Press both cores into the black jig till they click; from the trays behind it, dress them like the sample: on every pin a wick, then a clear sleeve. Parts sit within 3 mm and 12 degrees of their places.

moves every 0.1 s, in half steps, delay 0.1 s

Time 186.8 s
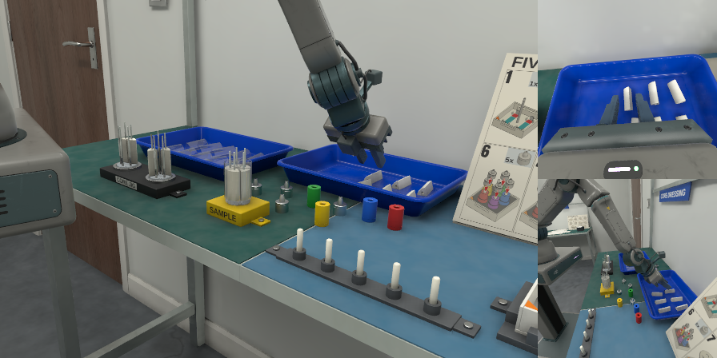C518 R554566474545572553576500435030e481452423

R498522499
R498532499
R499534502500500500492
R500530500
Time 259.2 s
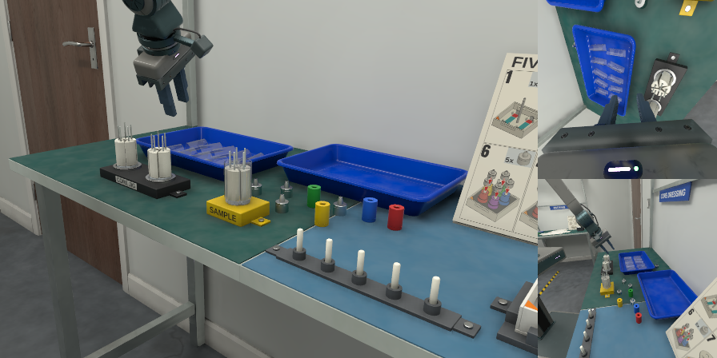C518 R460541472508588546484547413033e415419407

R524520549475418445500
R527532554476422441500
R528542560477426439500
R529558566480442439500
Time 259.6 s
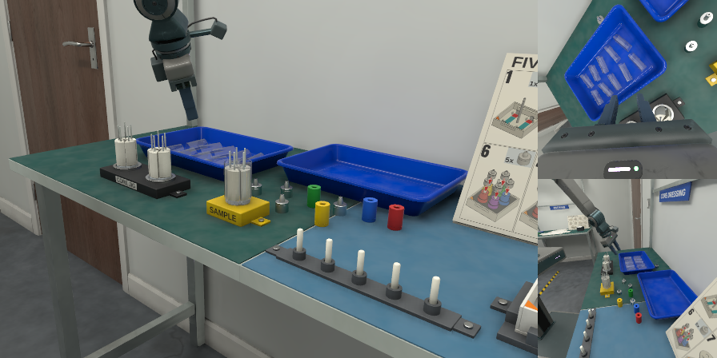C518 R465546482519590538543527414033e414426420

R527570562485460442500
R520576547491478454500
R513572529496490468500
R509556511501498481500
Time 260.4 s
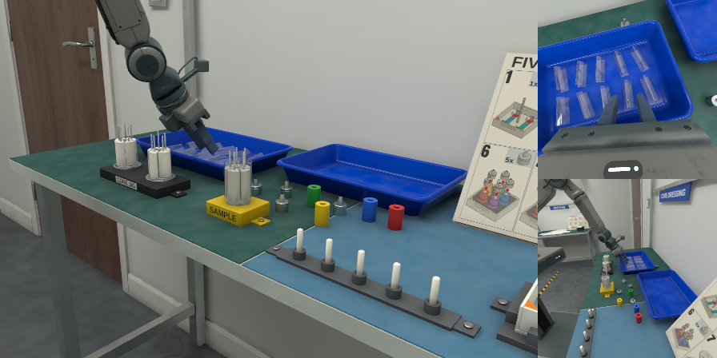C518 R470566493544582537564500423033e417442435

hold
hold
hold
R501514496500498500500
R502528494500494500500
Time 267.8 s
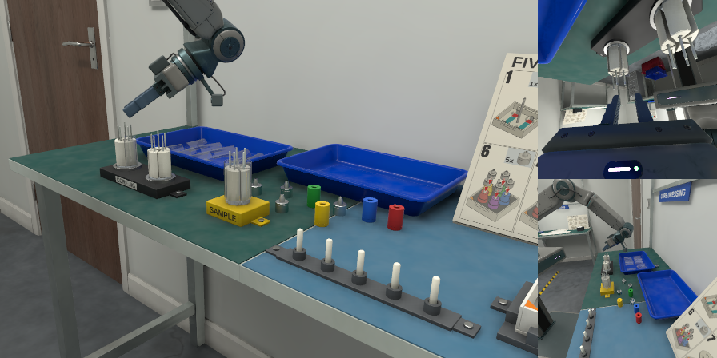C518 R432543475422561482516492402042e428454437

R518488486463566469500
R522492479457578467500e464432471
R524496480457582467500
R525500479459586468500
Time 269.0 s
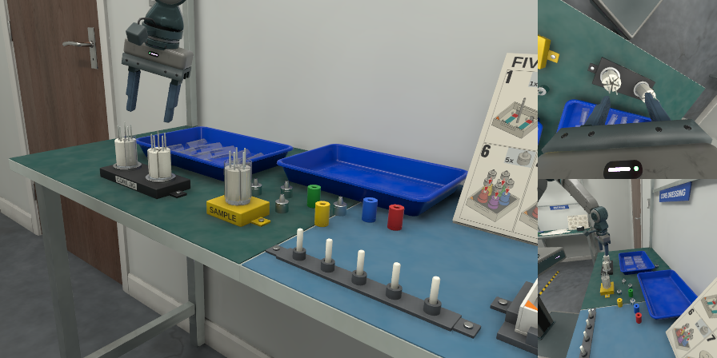C518 R447543462485599507406483529062e394429433

R515520489482556474500
R509520491487536483500
R504518495494518491500
R501512498498506496500
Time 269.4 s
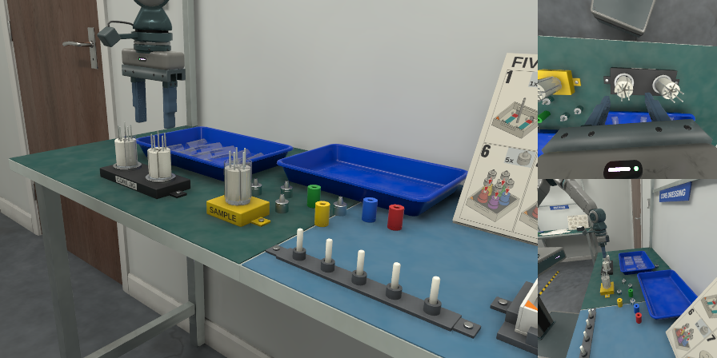C518 R449547461499600501417499556062e386432438

hold
hold
hold
hold
R501510498
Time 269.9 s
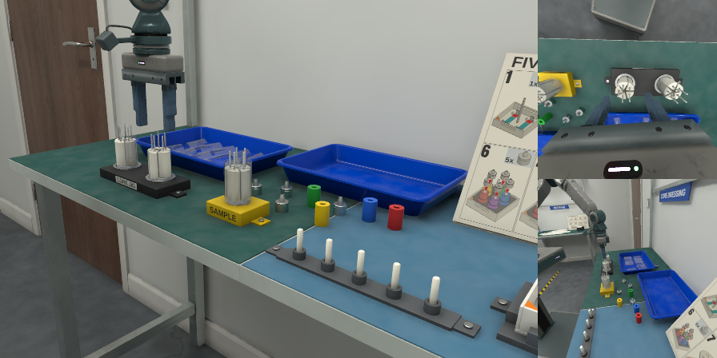C518 R449548461500600500417500556062e386433439

R501522498498498499500
R501538498e512516514
R500550500e520522517
R500548500
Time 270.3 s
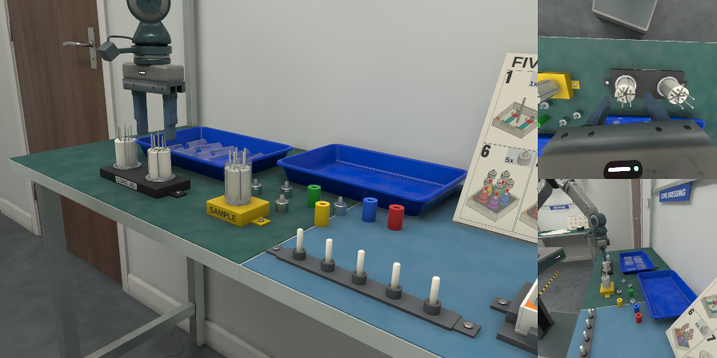C518 R450555461500600499417501555062e388436442

R500536500
R497520500
R497512500501498498500
R496504499500490500500
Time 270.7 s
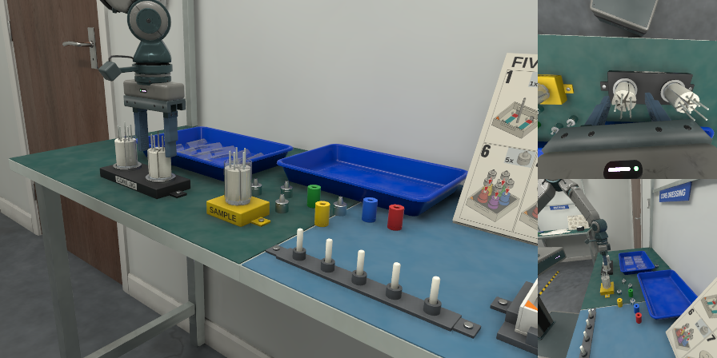C518 R449560461501600500416501555062e390439444

R497500498500480500500
R497500498500474500500
R496500495500472500500
R496500495500472500500
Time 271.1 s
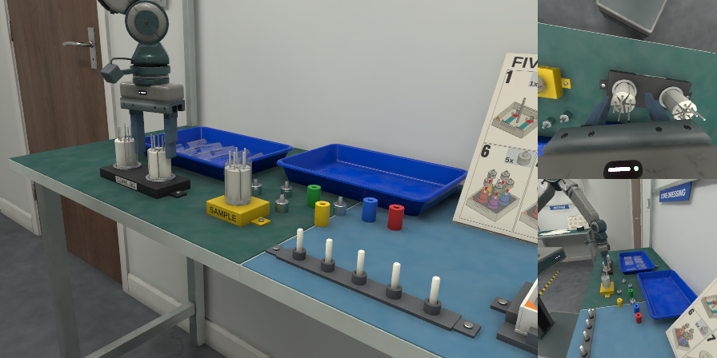C518 R448560460501600499407501538062e391438442

R499498494500472500500
R499500494500472500500
R498500496500474500500
R500500497500484500500
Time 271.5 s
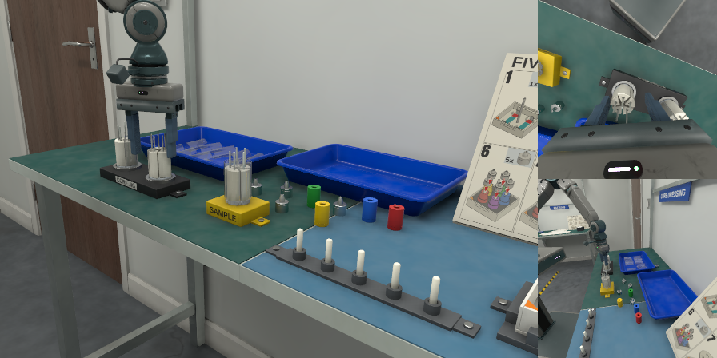C518 R448560459501600499402501522062e392436441

hold
hold
R503498500
R504488498
R504474498
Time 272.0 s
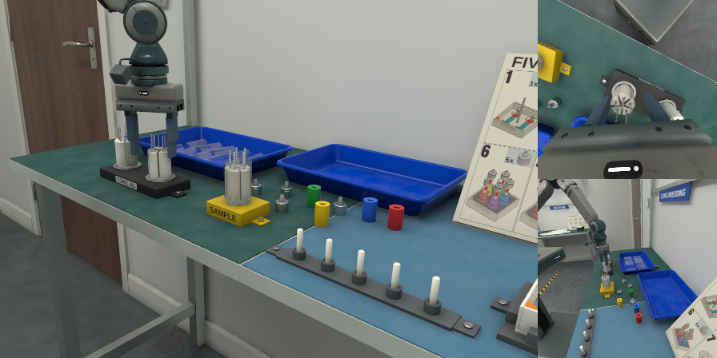C518 R449560459501600499402501519062e393436440

R500458500
R500450500e486472478
R500454500
R503462500
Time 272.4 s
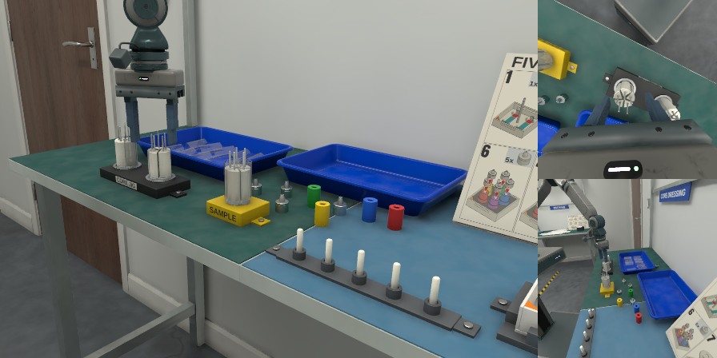C518 R449552459501600500402501519062e390431436

R500478500
hold
hold
hold
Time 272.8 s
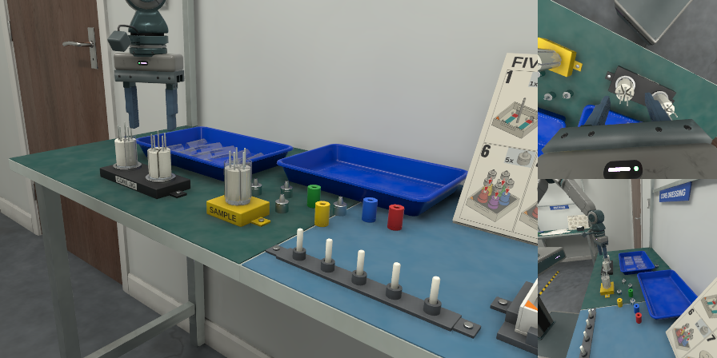C518 R449548459501600499402501519062e389429435

hold
R500504503500508500500
R500506503500518500500
R500508503500524500500
R500508503500526500500
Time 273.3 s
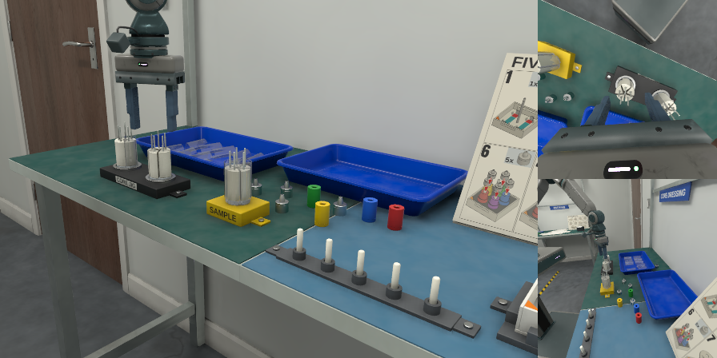C518 R449549459501600499404501527062e388431437

R500508503500526500500
R500512503500522500500
R500528503500514500500
R502544501
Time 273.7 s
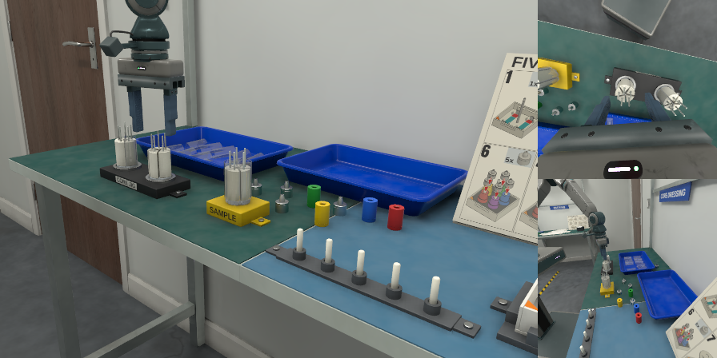C518 R449551460501600499410501543062e388434440

R501546498
R501536498
R497522500
R496512502500498500500
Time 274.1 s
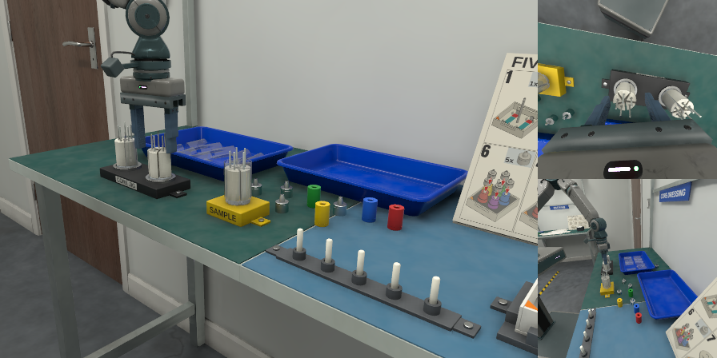C518 R449559460500600499410501544062e390438443

R496504499502486501500
R495500496502472501500e515488486
R497498493500466500500
R497500493500466500500
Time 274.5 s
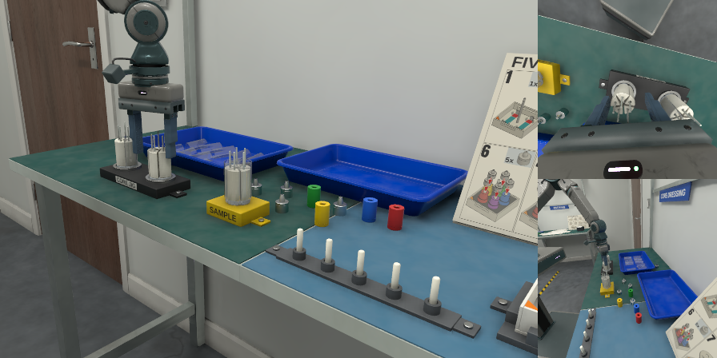C518 R448560460500600500405500532062e392436441

R498500496500478500500
hold
R501500498
R503498500
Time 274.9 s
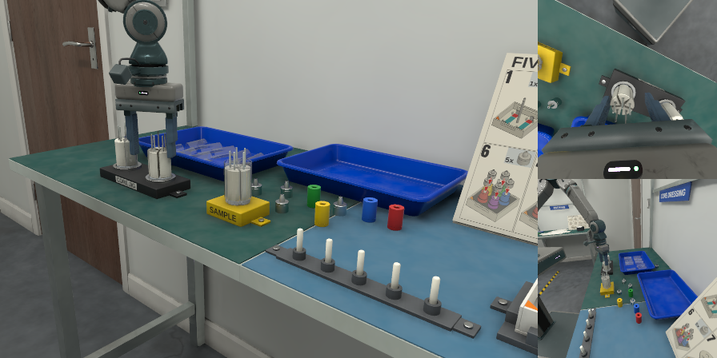C518 R448560459500600500402500519062e393436440

R504488498
R503474500
R500460500
R500450500
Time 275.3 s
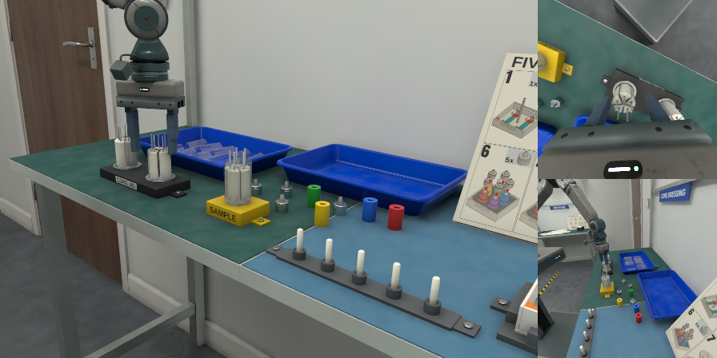C518 R448557459500600500402500519062e391433439

R501452498
R501462498
R500480500
hold
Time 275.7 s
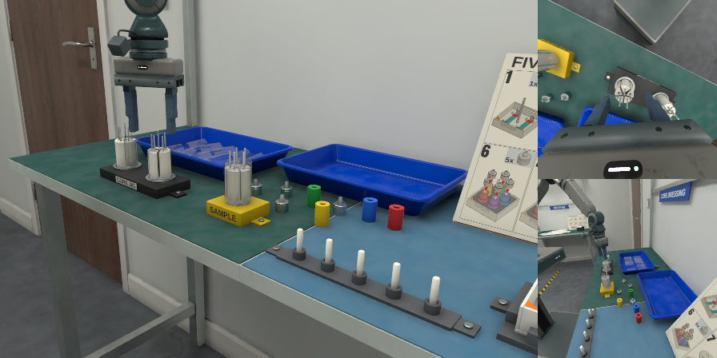C518 R449548459500600500402500520062e388429435

hold
hold
R500500500
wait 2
R502494504503490500500
R505488511508478499500
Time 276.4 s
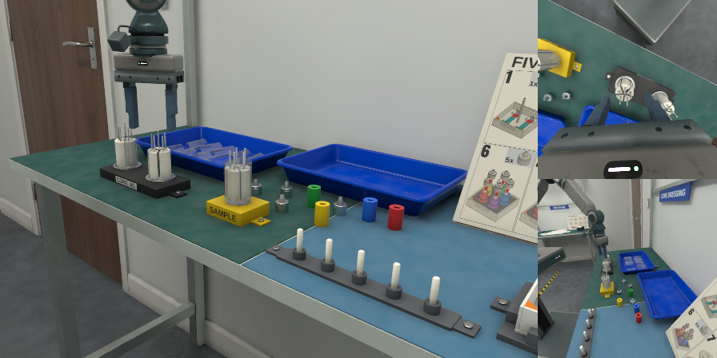C518 R449548459500600500401500517062e389429435

R511484525518460496500e527474466
R518484540525444493471e543472457
R525488558529426487500
R529492573532416476500
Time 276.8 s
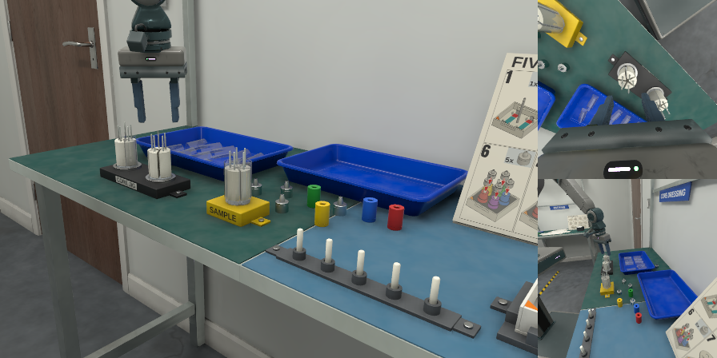C518 R452545467502599516402506480033e396425428

R531496579531412468500
R532502582527410460500
R535508585518412451500e568514480
R535512585512414442500
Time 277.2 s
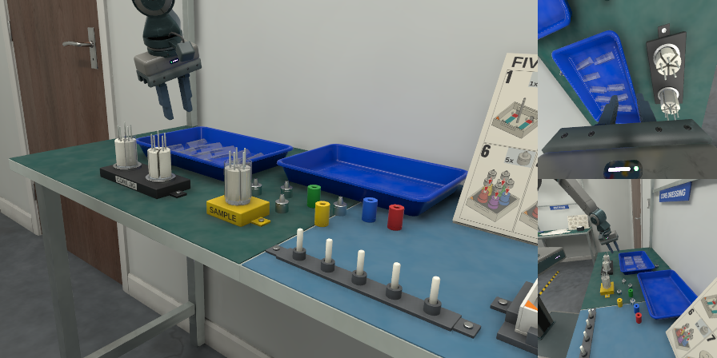C518 R460546486514591538445539426033e409425423

R533516583502418435500
R533522583496422430500
R531530584486426428500
R530538578478432425500
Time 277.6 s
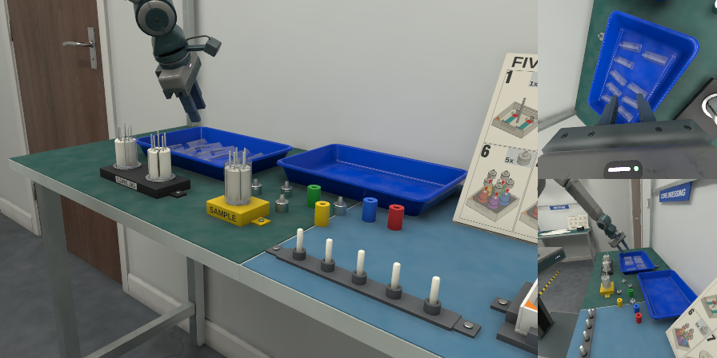C518 R466550500530584545505546411033e415433428

R524544572471440427500e442566594
R521550562469448433500e435576594
R517554545471460444500e436578582
R511554530476472458500
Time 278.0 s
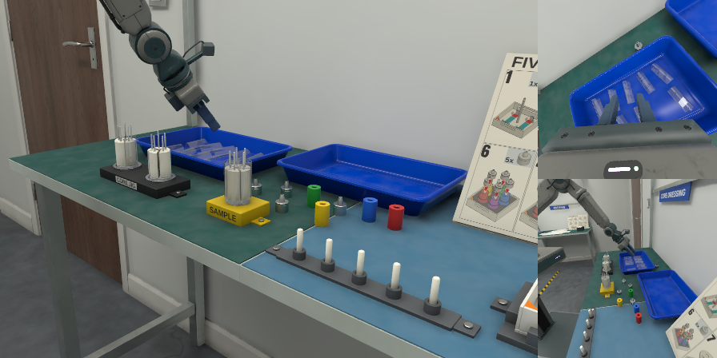C518 R471559513550575543553513416033e404448446

R507544515484484474500
R504532505492492487500
R503518500
hold
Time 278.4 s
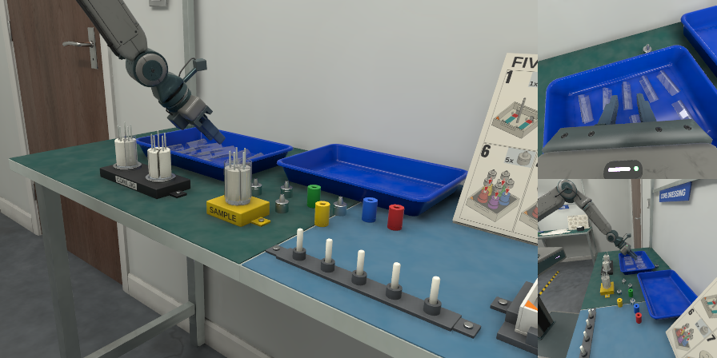C518 R472566515556572542560500420033e399456452

hold
hold
hold
R499510502500498500500
R499520502500496500500
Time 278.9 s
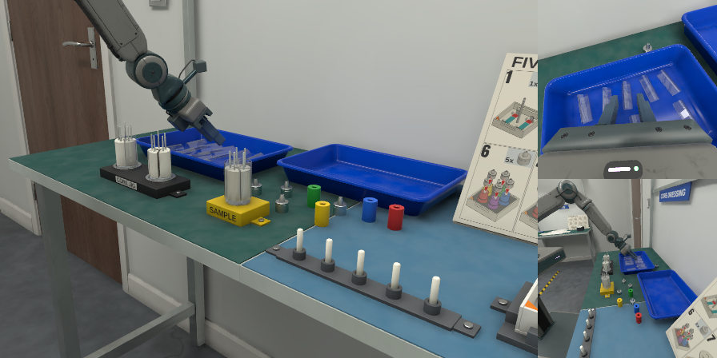C518 R472567515556572542560500420033e400456452

R499532502
R500534500500498500493
R500532500
R500522500
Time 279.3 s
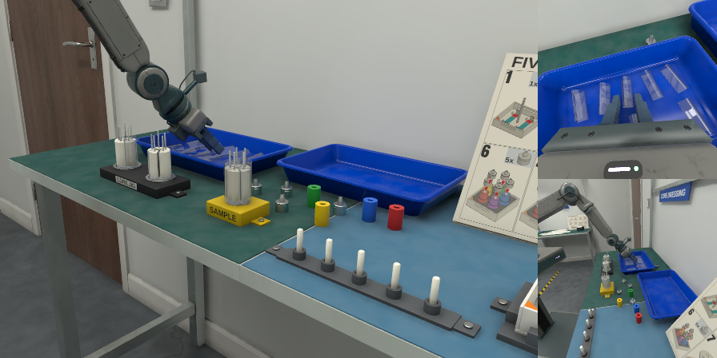C518 R472573515555572543562499421026e403460453

R500512500
R500506500
hold
hold
R500502500500500500497
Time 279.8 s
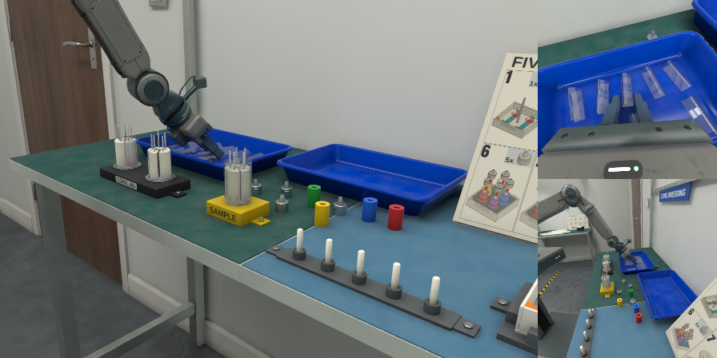C518 R472575516555572543562499421026e404462453

R500500500
R500500500500500503497
hold
hold
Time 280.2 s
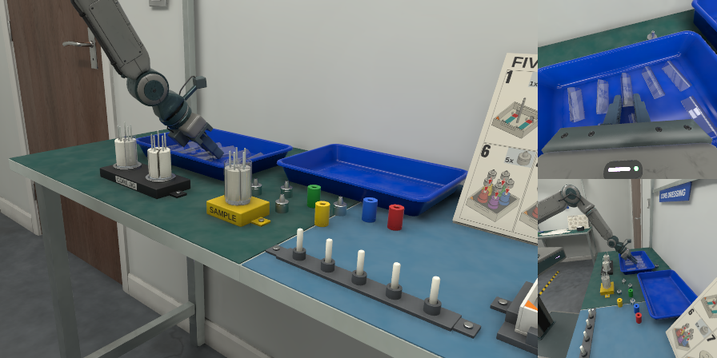C518 R472575516555572543562500421021e404461453

hold
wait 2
R500492500
R498480499
R498458496501504506500
